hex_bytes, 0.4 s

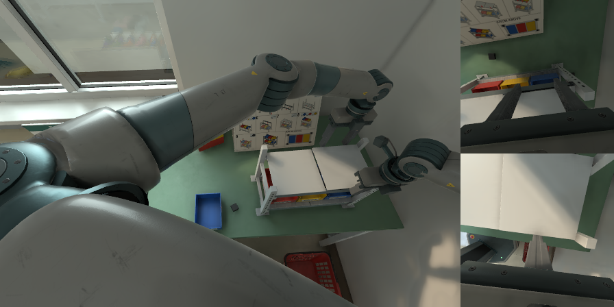R 417 631 242, -1 100 9, 100 0 8, 0. L 400 629 437, 1 100 -5, 100 0 9, 80. Base. Head 27 58. Camera 865, 0 85 53, 100 0 0

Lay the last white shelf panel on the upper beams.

7ED7FD7FD800800800FFF8217FF80680080080060E800800800800800
